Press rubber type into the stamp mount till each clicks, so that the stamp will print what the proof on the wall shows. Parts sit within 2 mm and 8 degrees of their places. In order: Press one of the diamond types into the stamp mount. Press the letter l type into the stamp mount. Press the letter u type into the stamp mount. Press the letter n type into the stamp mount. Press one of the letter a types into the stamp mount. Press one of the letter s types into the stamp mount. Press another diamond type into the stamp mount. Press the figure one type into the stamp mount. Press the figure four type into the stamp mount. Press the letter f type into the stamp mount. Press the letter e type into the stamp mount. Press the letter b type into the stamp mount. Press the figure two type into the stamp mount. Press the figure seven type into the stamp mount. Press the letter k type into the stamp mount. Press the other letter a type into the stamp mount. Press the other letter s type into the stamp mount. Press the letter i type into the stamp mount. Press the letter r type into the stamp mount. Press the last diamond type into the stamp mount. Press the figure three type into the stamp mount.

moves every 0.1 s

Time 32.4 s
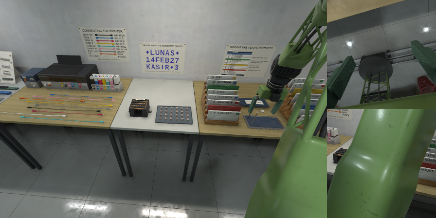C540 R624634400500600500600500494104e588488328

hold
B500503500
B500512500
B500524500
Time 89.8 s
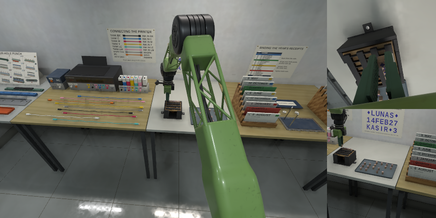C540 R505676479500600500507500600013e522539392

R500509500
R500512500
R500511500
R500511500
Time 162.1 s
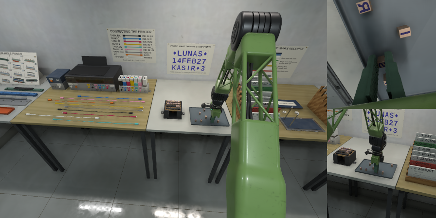C540 R584700447500600500505500600013e574537391

hold
hold
hold
R500499500
R500491500
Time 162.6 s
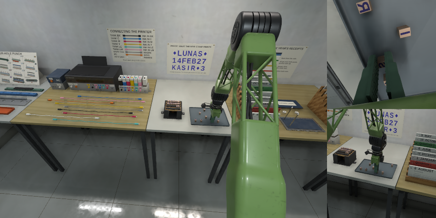C540 R584700447500600500505500600013e574537391

R497481501
R483471504
R468468509
R456469512
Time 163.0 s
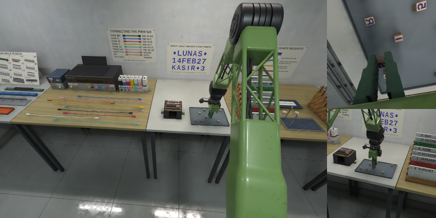C540 R577690449500600500505500600013e568530386

R452473513
R449477514
R448479514500501500500
R448481515
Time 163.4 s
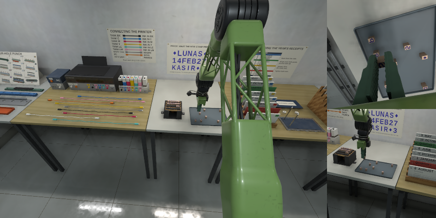C540 R556679455500600500506500600013e554525383

R447481514
R447485515
R446488515
R447494515
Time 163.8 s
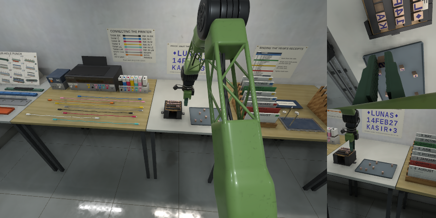C540 R533672461500600500506500600013e539524382

R451501513
R466508509500501501500
R481512505
R494510502
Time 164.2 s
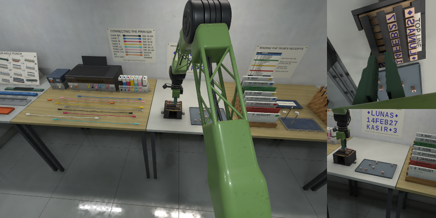C540 R518674464500600500507500600013e530529385

R498504501
hold
hold
R500504500
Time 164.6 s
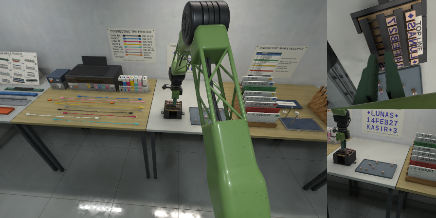C540 R517676465499600500507500600013e530529386

R500508500
R500511500
R500512500
R500511500
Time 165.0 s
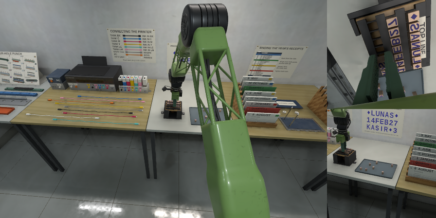C540 R517680465499600500507500600013e530532387

R500510500
R500507500
R500503500
R500500500
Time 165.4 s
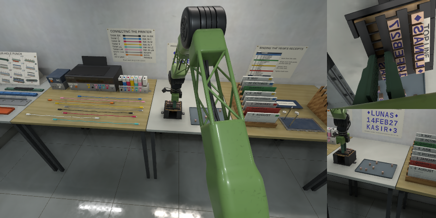C540 R517682465499600500507500600013e529533388

R501498500
hold
hold
hold
R500500500500500500500
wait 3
